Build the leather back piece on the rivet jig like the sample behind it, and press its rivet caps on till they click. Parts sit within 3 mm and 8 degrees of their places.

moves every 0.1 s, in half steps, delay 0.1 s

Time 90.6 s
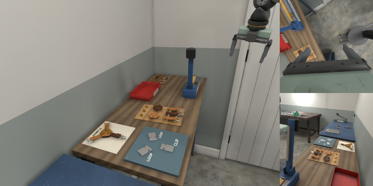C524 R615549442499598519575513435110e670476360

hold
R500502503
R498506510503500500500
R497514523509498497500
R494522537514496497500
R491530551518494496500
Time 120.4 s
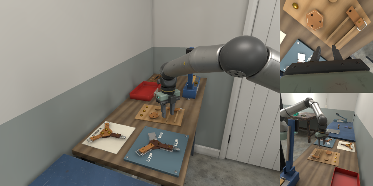C524 R530615438500600500587500550038e562525358

R545502571500442500500
R545504571501442501500e512496561
R543506570501446501500e512500561
R542506565500450500500e514500560
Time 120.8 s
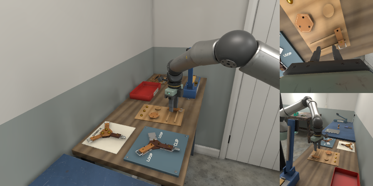C524 R540616454500600500558500581038e564523372

R533510554500458500500
R524514538500470500500
R511514520500484500500
R504512507
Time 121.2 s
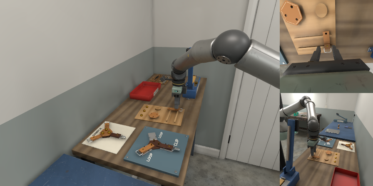C524 R547619464500600500533500594038e567524383

hold
R500502497500500500500
hold
hold
R497506500
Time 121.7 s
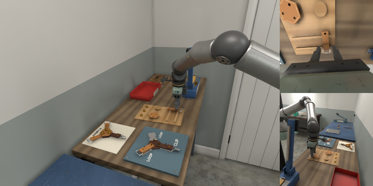C524 R547620465500600500532500595038e567525384

R496510501500502500500
R496516501
R497518500
R499516499
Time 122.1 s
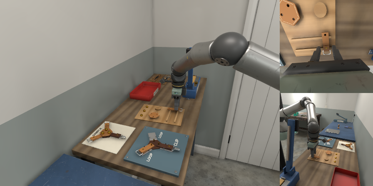C524 R546622465500600500533500594038e566526385

R500512500
hold
hold
R500500500500500500462
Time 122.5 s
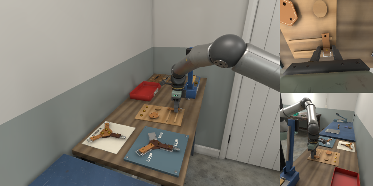C524 R546625465500600500533500594038e566527385

hold
hold
hold
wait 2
R500486500
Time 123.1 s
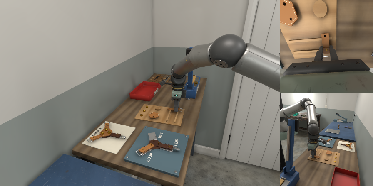C524 R546625465500600500533500594021e566527385

R499474499500498500500
R492468489500486500500
R482470476500474500500
R471476459500458500500
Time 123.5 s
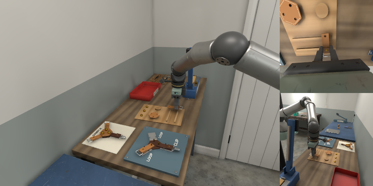C524 R545620464500600500529500596021e567525384

R464482449500446500500
R462488444500442500500
R462490444500442500500
R460492444499440499500
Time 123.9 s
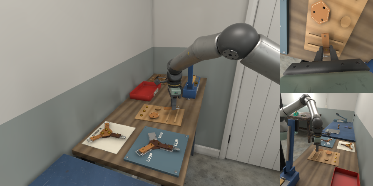C524 R538616453500600500492500600021e568519377

R460494444499440499500
R460496444500440500500
R461498443499440501500
R461498443499440501500
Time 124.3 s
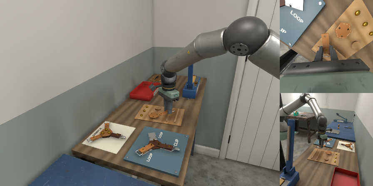C524 R529614441500600500449500586021e569515371

R461498446500442500500
R461500443500442500500
R461502443500440500500e499498476
R461504446500440500500
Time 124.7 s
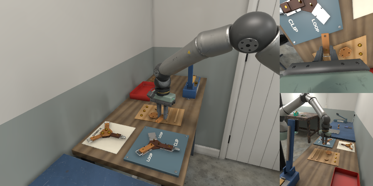C524 R521614429500600500416500554021e570512367

R460506444500442500500
R461506446500442500500
R464508449500446500500
R472512460500458500500
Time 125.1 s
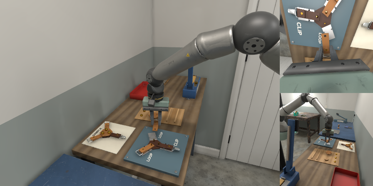C524 R512615416500600500401500512021e570513362

R482516473499470501500
R490516484499484501500
R496514496
hold
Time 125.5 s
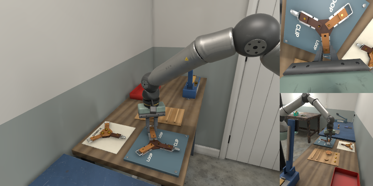C524 R508618410500600500401500487021e569514361

R501504501500500500500
hold
R500500500
hold
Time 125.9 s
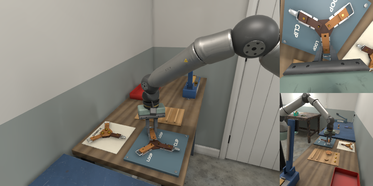C524 R507619410500600500401500487021e568514362

R501502501
R504504501
R504510501503500500500
R500514500
R500516500
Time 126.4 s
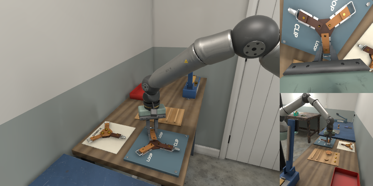C524 R508621410500600501401500487021e568515361

R500514500
R500510500
R500506500
hold
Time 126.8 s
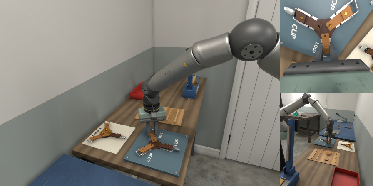C524 R508624410500600501401500487021e567516361

hold
R500500500
hold
R500500500500500500510
R500500500500500500508
hold
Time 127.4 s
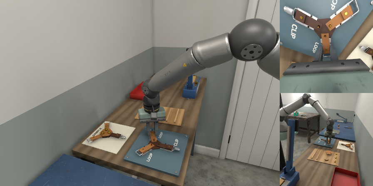C524 R508624410500600501401500487031e567516361

hold
hold
hold
hold
hold
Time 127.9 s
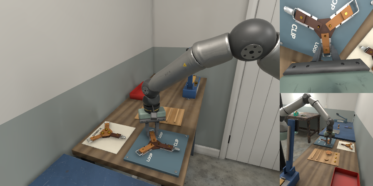C524 R508624410500600501401500487029e567516361

hold
R500486500
R501474501497502500500
R503470509494512500500
R503476517490526498540
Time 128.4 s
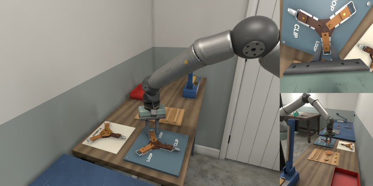C524 R508620410500600500401500489029e568515362

R504482527486542500540
R505486534483552503526
R505490537482556504500
R505492537480556505500
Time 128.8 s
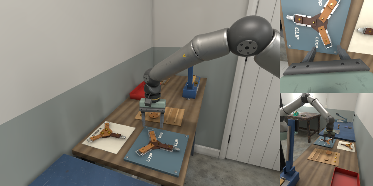C524 R509616417497599489402500522070e569515367

R504494538482556507500
R502494540484558510500
R501496538484558513500
R502496540486556514500
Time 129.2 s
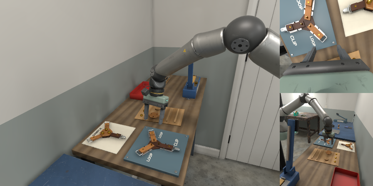C524 R510615425484597480421500562070e570515376

R502498542486556514500
R501498544489556517500
R501498544490556518500
R501498544493556518500
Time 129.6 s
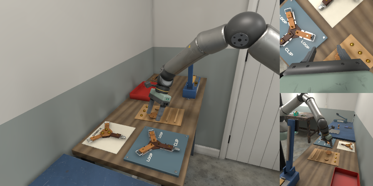C524 R510615435464591481454500589070e574513382

R502500545496556518500
R504502547497558520500e511486503
R504504547498556518500
R502506545501552518500
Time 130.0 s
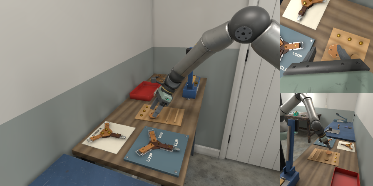C524 R511615445446584498496500600070e577509384

R504508538503542514500
R504510527501530510500
R501512513503516506500
R501512504
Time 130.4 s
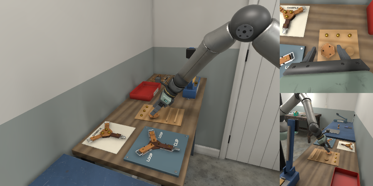C524 R512617452440579515525500597070e578508385

R499508499500500500500
hold
hold
hold
R497504503
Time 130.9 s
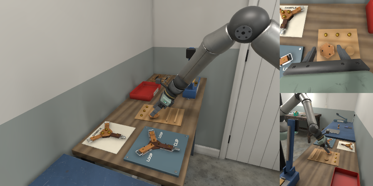C524 R511618452440579516525500597070e577509385

R496510504
R497516503
R499518501
R499514501
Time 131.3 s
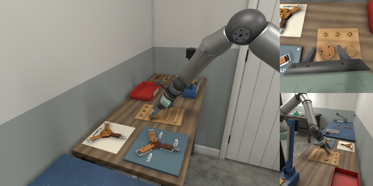C524 R511621452440579516525500597070e576511386

R500510500
R500506500
hold
hold
